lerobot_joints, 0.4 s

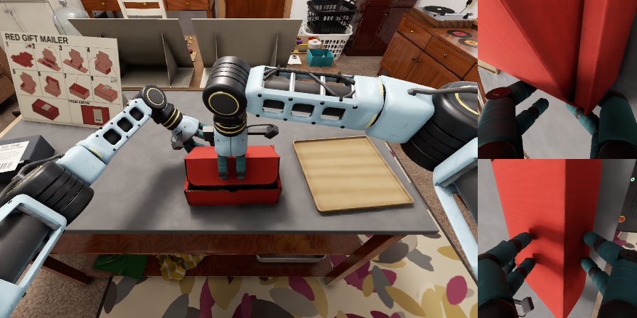R joints 95 15 -90 94 84 -89 -102, 470 16 920, 19 0 -98, -98 -2 -19, 60, tips 18 -38 131, 19 39 130, -19 39 131, -19 -38 131. L joints 65 20 -56 47 95 -79 -74, 609 91 818, -2 -65 -76, -3 76 -65, 22, tips 19 19 131, 19 -19 131, -19 -19 131, -19 19 131. Torso joints 609. Base. Head 0 49. Camera 132 1 1311, 66 0 -75, 0 -100 0
{"right_j1.pos": 95.4, "right_j2.pos": 14.6, "right_j3.pos": -89.7, "right_j4.pos": 94.0, "right_j5.pos": 84.4, "right_j6.pos": -89.2, "right_j7.pos": -101.8, "right_grip.pos": 54, "right_thumb_x.pos": 18.3, "right_thumb_y.pos": -37.9, "right_thumb_z.pos": 131.0, "right_index_x.pos": 18.6, "right_index_y.pos": 38.7, "right_index_z.pos": 130.5, "right_middle_x.pos": -18.6, "right_middle_y.pos": 38.9, "right_middle_z.pos": 131.0, "right_ring_x.pos": -18.6, "right_ring_y.pos": -37.5, "right_ring_z.pos": 131.1, "left_j1.pos": 64.7, "left_j2.pos": 20.3, "left_j3.pos": -56.1, "left_j4.pos": 46.6, "left_j5.pos": 95.3, "left_j6.pos": -78.9, "left_j7.pos": -73.7, "left_grip.pos": 20, "left_thumb_x.pos": 18.8, "left_thumb_y.pos": 19.0, "left_thumb_z.pos": 130.9, "left_index_x.pos": 18.6, "left_index_y.pos": -19.1, "left_index_z.pos": 131.3, "left_middle_x.pos": -18.6, "left_middle_y.pos": -19.1, "left_middle_z.pos": 130.9, "left_ring_x.pos": -18.6, "left_ring_y.pos": 19.0, "left_ring_z.pos": 131.3, "t1.pos": 608.9, "forward.pos": 0.0, "left.pos": 0.0, "turn_left.pos": 0.0, "pan.pos": 0.1, "tilt.pos": 48.6}

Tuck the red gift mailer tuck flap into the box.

{"right_j1.pos": 94.5, "right_j2.pos": 14.6, "right_j3.pos": -91.3, "right_j4.pos": 94.1, "right_j5.pos": 81.4, "right_j6.pos": -87.1, "right_j7.pos": -101.5, "right_grip.pos": 52, "right_thumb_x.pos": 18.3, "right_thumb_y.pos": -38.1, "right_thumb_z.pos": 131.0, "right_index_x.pos": 18.6, "right_index_y.pos": 36.6, "right_index_z.pos": 131.5, "right_middle_x.pos": -18.6, "right_middle_y.pos": 35.3, "right_middle_z.pos": 130.9, "right_ring_x.pos": -18.6, "right_ring_y.pos": -37.2, "right_ring_z.pos": 131.1, "left_j1.pos": 64.7, "left_j2.pos": 20.3, "left_j3.pos": -56.1, "left_j4.pos": 46.5, "left_j5.pos": 95.3, "left_j6.pos": -78.9, "left_j7.pos": -73.6, "left_grip.pos": 20, "left_thumb_x.pos": 18.9, "left_thumb_y.pos": 19.4, "left_thumb_z.pos": 130.6, "left_index_x.pos": 18.6, "left_index_y.pos": -19.4, "left_index_z.pos": 131.4, "left_middle_x.pos": -18.6, "left_middle_y.pos": -19.0, "left_middle_z.pos": 131.0, "left_ring_x.pos": -18.6, "left_ring_y.pos": 19.0, "left_ring_z.pos": 131.3, "t1.pos": 608.1, "forward.pos": 0.0, "left.pos": -0.1, "turn_left.pos": 0.0, "pan.pos": 0.1, "tilt.pos": 48.6}
